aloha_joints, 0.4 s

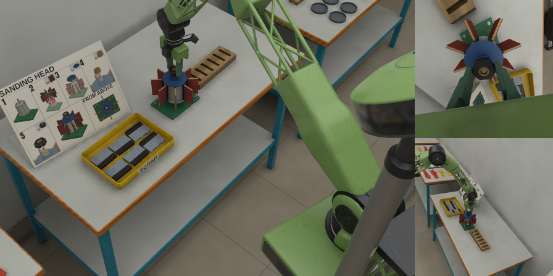R joints -1 56 88 0 36 -96, 966 17 164, 0 0 -100, -99 -11 0, 43. Torso joints 816. Base. Camera -320 775 1506, 53 -38 -76, -56 -83 3
[-0.018, 0.969, 1.536, 0.005, 0.637, -1.672, 0.41, 0.816, 0.000, 0.000, 0.000]

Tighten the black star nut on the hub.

[-0.018, 0.969, 1.537, 0.004, 0.634, -1.017, 0.34, 0.816, 0.000, 0.000, 0.000]
